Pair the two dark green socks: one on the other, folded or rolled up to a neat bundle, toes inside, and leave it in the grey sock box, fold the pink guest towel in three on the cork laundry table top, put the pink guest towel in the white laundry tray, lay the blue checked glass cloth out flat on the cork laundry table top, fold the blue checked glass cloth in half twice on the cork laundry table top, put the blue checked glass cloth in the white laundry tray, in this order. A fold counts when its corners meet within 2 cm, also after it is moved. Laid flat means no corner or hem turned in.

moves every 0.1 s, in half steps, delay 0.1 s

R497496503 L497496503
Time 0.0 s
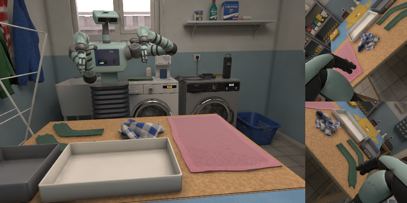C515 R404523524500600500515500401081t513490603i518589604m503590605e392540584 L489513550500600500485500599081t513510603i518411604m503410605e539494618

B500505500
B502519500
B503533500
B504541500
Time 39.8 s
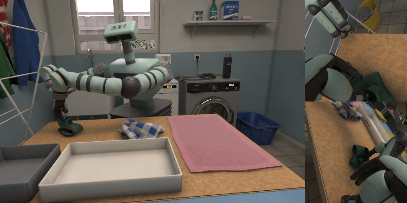C515 R383567482500600500560500420030t513518604i518561606m504560605e344549563 L399574454530594484583466456019t513476605i518444605m503445605e476536450

Li500501500
hold
L499496503
L485494512
L475480520
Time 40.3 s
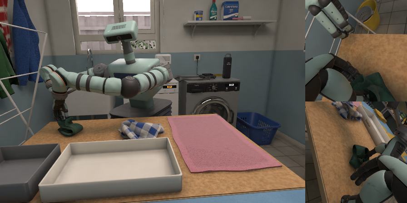C515 R384567482500600500560500420030t513518604i518561606m504560605e344549563 L398574455530594484583466456020t513477604i518444605m504444605e476536450

L476448517
L495428508499496503500
L535440496501484508500
L569462486502474512500
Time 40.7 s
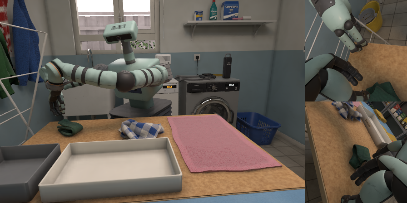C515 R383567482500600500560500420030t513518604i518561606m504560605e344549563 L395563458529594485585467458020t513477604i518444605m504444605e471529453

L586478479503470514500
L590486478503468514500
L588488479503468514500
L587488481503468514500
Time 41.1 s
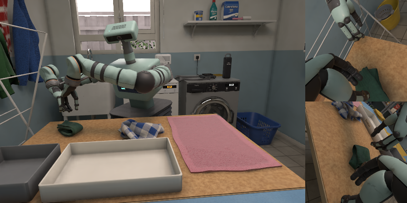C515 R384567481500600500560500420030t513518604i518561606m504560605e344549563 L413559453521597492595478479020t513477604i518444605m504444605e492529442

L589488481503468514500e603510484
L588488479502468512500
L588490479502468512500
R503496501 L588490479503468514500
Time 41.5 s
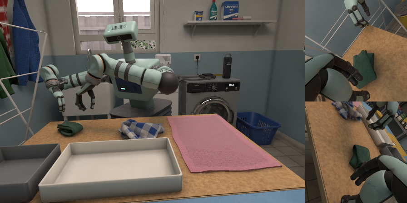C515 R384567482500600500560500420030t513518604i518561606m504560605e344549563 L431557448512599497599488502020t513477604i518444605m504444605e516530438

L586488479500470513500
L577488483502472510500
L560492489503478509500
L540494492500486506500
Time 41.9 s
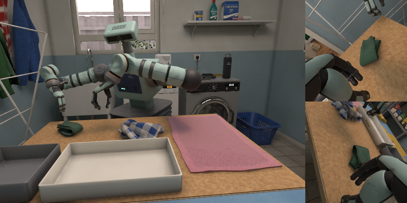C515 R384567482500600500560500420030t513518604i518561606m504560605e344549563 L448555444502600500597498524020t513477604i518444605m504444605e540528442

L520496497
L504496501500498500500
hold
L501498502
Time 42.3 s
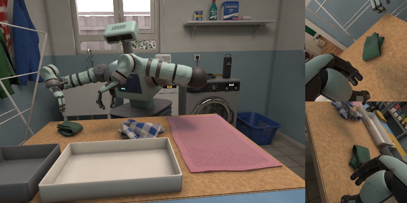C515 R384567481499600500560500420030t513518604i518561606m504560605e344549563 L452555443500600500596500529020t513477604i518444605m504444605e547526445

R501494502499502498500t500497500i500503500m500504500
R498484501494504496500t500491500i500509500m500510500
R494474500489504493500t500486500i500514500m500515500
R490464502486506490500t500486500i500513500m500513500
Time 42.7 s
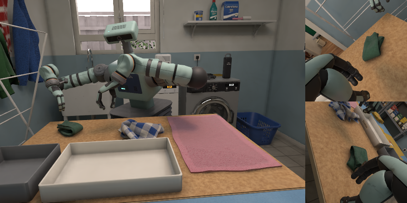C515 R383565481502600497558496419041t513513604i518566606m504567606e344549563 L452555443500600500596500529020t513477604i518444605m504444605e547526445

R490458502485506488500e501510515
R494464500488506490500
R496476499491504493500
R498488501
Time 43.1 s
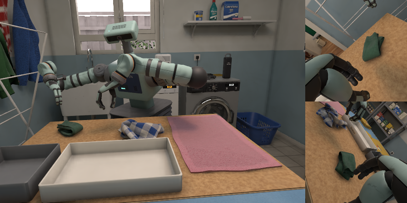C515 R382558481509599487554484417063t512501604i518577606m503577606e344550567 L452555443500600500596500529020t513477604i518444605m504444605e547526445

hold
hold
B500500502
B500500510
B501500522
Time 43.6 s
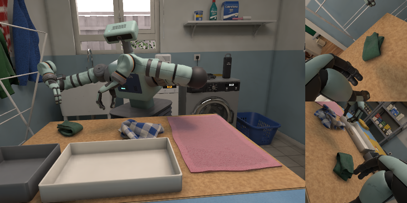C515 R382557480510598486554483417063t512501604i518577606m503577606e344550567 L452555443500600500596500529020t513477604i518444605m504444605e547526445

B502501536
B503501549
B503501559
B503501566
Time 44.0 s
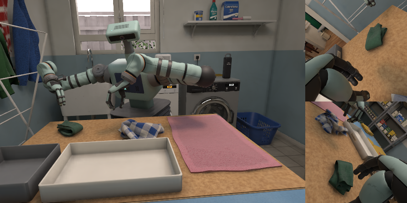C515 R391557469511598487562483424063t512501604i518577606m503577606e345550552 L465555440500600500592500539020t513477604i518444605m504444605e559526451

B503501570
B503501572
B503501570
B503501566
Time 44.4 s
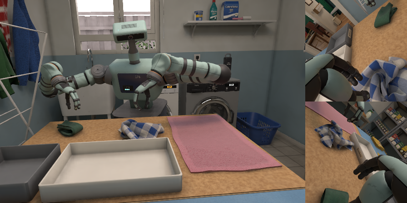C515 R414557451514599490577483438063t512501604i518577606m503577606e351550522 L493555438500600500582500557020t513477604i518444605m504444605e582526469

B503501559
B502501549
B501501536
B501501523
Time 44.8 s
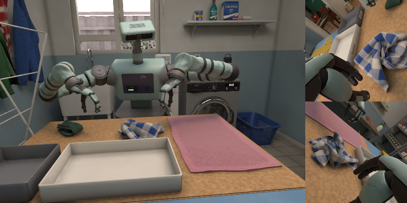C515 R437557439515599492587483453063t512501604i518577606m503577606e362550497 L517555441500600500570500571020t513477604i518444605m504444605e599526488

hold
hold
hold
hold
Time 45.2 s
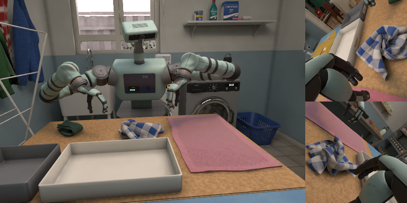C515 R443557437516599493589483457063t512501604i518577606m503577606e366550492 L522555442500600500567500574020t513477604i518444605m504444605e602526492

hold
hold
Re496484499
Re483454506
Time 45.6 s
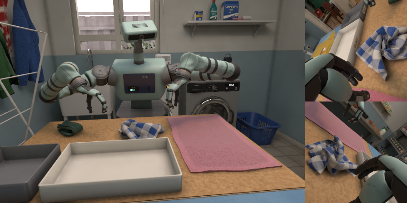C515 R442557437516599493589483457063t512501604i518577606m503577606e365550492 L522555442500600500567500574020t513477604i518444605m504444605e602526492

Re478434510
Re483428511
Re487432511
Re493436509
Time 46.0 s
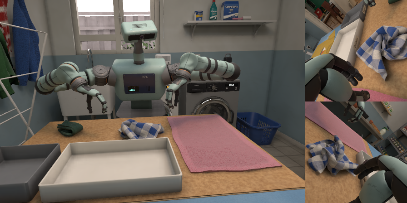C515 R442557437515599493589483457063t512501604i518577606m503577606e361537495 L522555442500600500567500574020t513477604i518444605m504444605e602526492

Re498446505
hold
hold
hold
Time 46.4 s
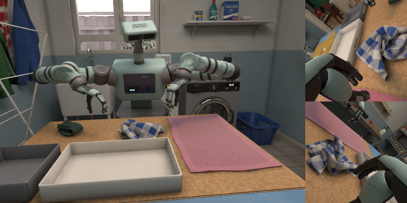C515 R442557437516599493589483457063t512501604i518577606m503577606e360526497 L522555442500600500567500574020t513477604i518444605m504444605e602526492

hold
R499498504499500498500
R498500507501500496500
R495504508500500494500e496526506
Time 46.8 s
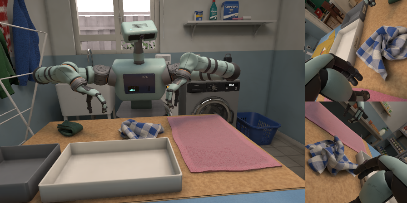C515 R442557438517598493588482457063t512501604i518577606m503577606e359526497 L522555442500600500567500574020t513477604i518444605m504444605e602526492

R491506510499500492500e491542512
R485506512500500489500e488546519
R478508515500502487500e486552526
R469508515499506485500e482556538
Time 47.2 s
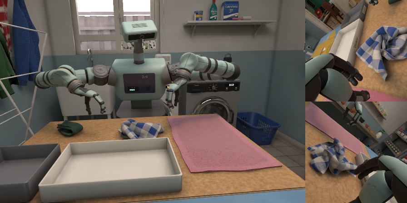C515 R440559440524597493587475457063t512501604i518577606m503577606e357532501 L522555442500600500567500574020t513477604i518444605m504444605e602526492

R459508517497508486500e483556547
R447508519496510489500e484554555
R437508521497514491500e483548564
R432506523497516491500e485540569
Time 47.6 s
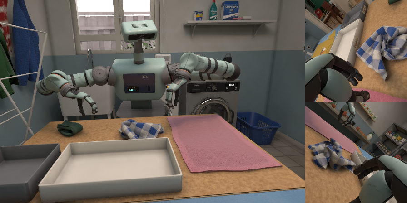C515 R430561443533594488580466452063t512501604i518577606m503577606e353544512 L522555442500600500567500574020t513477604i518444605m504444605e602526492

R428504524494516496500e486530573
R427504527496518499500e488520572
R429502528496518501500
R436500528495514504500
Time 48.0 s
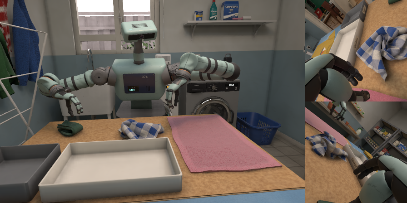C515 R414563448534592480572461443063t512501604i518577606m503577606e350551529 L522555442500600500567500574020t513477604i518444605m504444605e602526492

R444498527496512506500e496496553
R455496523498510507500e495486540
R469496515499508504500e497490527
R484496510499506503500
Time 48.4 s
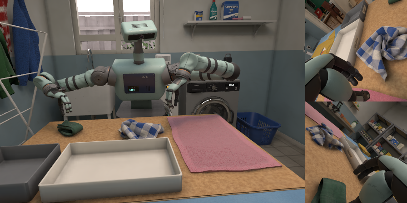C515 R402562453529593475568462438063t512501604i518577606m503577606e348551542 L522555442500600500567500574020t513477604i518444605m504444605e602526492

R493496505
hold
hold
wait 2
R503496503
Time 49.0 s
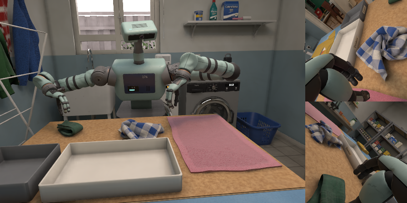C515 R400562454527593474567462436063t512501604i518577606m503577606e348550544 L522555442500600500567500574020t513477604i518444605m504444605e602526492

hold
R503496503
hold
hold
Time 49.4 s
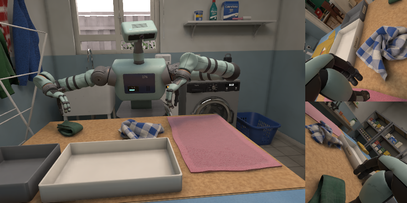C515 R401562454527593474567462436063t512501604i518577606m503577606e348550544 L522555442500600500567500574020t513477604i518444605m504444605e602526492

R497514503
R495532504
R496544506
R496548506501498502500
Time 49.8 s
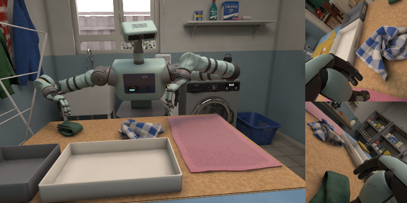C515 R400567454528593474567462437063t512501604i518577606m503577606e349553545 L522555442500600500567500574020t513477604i518444605m504444605e602526492

R498544505
R501536502500500500500
R501524502
R501514502
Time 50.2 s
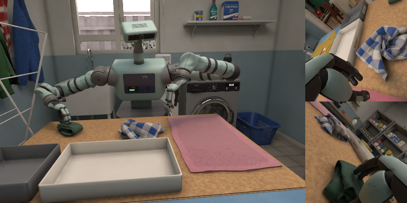C515 R400577454528593475568462437063t512501604i518577606m503577606e351559547 L522555442500600500567500574020t513477604i518444605m504444605e602526492

R501506502
hold
hold
hold
Rt500506500i500496500m500495500
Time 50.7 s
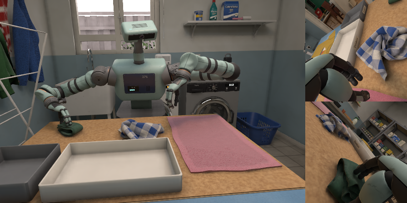C515 R399579454527593475568463437063t512501604i518577606m503577606e351560548 L522555442500600500567500574020t513477604i518444605m504444605e602526492

R502502499
R504502499m500495500
R506502498t500506501i500497500m500495500
R506502498t500506501i500496500m500495500
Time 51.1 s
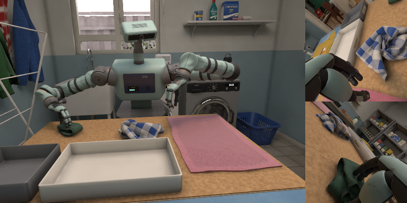C515 R400579454527593475568463437056t512504604i518573606m504572606e351560547 L522555442500600500567500574020t513477604i518444605m504444605e602526492

R506502498m500495500
R506504498t501504500i500496500m500495500
R503504497i500496500m500494500
R503504497t501503500i500496500m500494500
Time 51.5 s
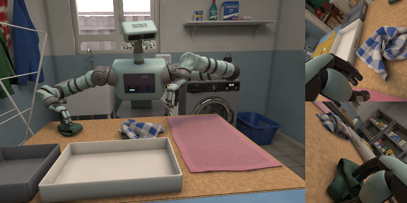C515 R400579454527593475568463437047t512507605i518569606m504566606e351560546 L522555442500600500567500574020t513477604i518444605m504444605e602526492

R506506498t500504500i500495500m500494500
R506506498i500495500m500494500
R506508498i500494500m500494500
R507508495i500494500m500494500
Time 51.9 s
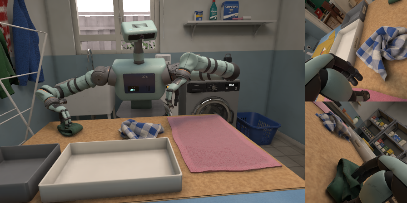C515 R401579453527593475568464436042t512506604i518563606m504559606e351559546 L522554442500600499567500574020t513477604i518444605m504444605e602526492

R507508495i500494500m500494500
R507510495i500493499m500494499
R507512495t501502500i500493499m500494499
R507512495i500494500m500494500
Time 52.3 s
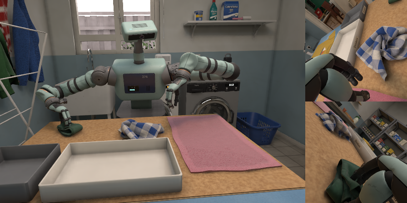C515 R401579453526593476568464436037t512504604i518555605m504552605e351559545 L522554442500600499567500574020t513477604i518444605m504444605e602527492

R506514494m500495500
R506514494i500496500m500495500
R507516495i500494500m500494500
R509516495t500504501i500494500m500494500
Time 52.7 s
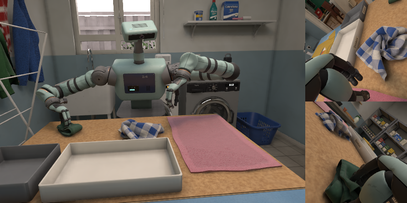C515 R402579452525594476569465436034t512502604i518550605m504546606e351558544 L522554442500600499567500574020t513477604i518444605m504444605e602527492

R508518493i500494500m500494500
Rt501503500i500494499m500494499
Rt501502500i500494499
Rt501502500i500495498
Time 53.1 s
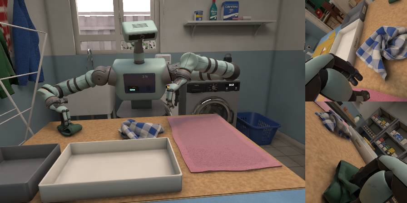C515 R402579452525594476569466436030t512499604i518543605m503540606e350558543 L522555442500600499567500574020t513477604i518444605m504444605e602527492

Ri500497499m500499499
Rt501510501i499497499m500497499
Rt501518500i499494497m501495497
Rt502524499i498490495m501494496
hold
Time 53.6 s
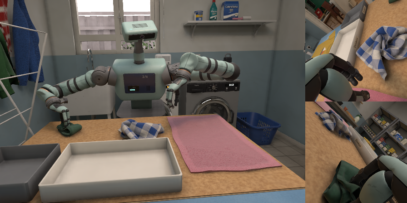C515 R402579452525594477569466436025t512499604i518538604m504537605e350558543 L522555442500600499567500574020t513477604i518444605m504444605e602527492

Rt502523499i499495498
Rt501520497i499496498
Rt501518497m500499500
Ri499495497
